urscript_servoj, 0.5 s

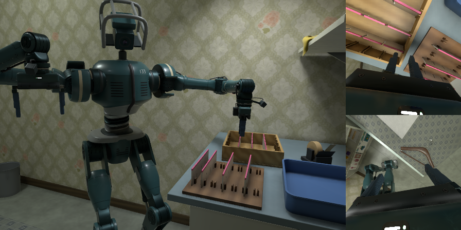R joints 159 86 -134 125 -72 107 -140, 307 -370 1048, 0 0 -100, 0 -100 0, 110. L joints 72 74 -70 101 -94 95 75, 428 407 917, -2 -1 -100, 76 -65 -1, 30. Torso joints 357. Base. Camera 1161 -403 1180, -84 51 -18, 52 86 2
servoj([2.7689, 1.4984, -2.3438, 2.1774, -1.2632, 1.8748, -2.4467]) # right
rq_move(0) # right
servoj([1.2622, 1.2846, -1.2202, 1.7542, -1.6323, 1.6498, 1.3119]) # left
rq_move(186) # left
set_torso([0.357])
set_base([0.000, 0.000, 0.0000])

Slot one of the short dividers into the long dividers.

servoj([2.7701, 1.4967, -2.3427, 2.1753, -1.2607, 1.8759, -2.4471]) # right
servoj([1.3229, 1.1192, -1.2760, 1.8375, -1.6345, 1.6829, 0.8594]) # left
set_torso([0.356])
set_base([0.000, 0.000, 0.0001])
